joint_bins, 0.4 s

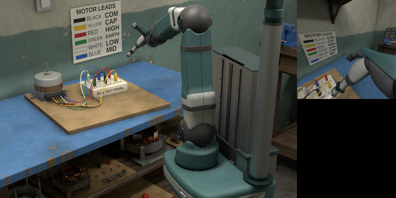R joints 95 2 114 0 54, 42 -592 221, 43 -61 -67, -71 -68 16, 96, tips 15 -13 123, 24 101 126, 7 106 126. Torso joints 478. Base. Camera 706 1190 760, -35 -86 -37, -93 38 0

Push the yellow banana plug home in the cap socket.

done
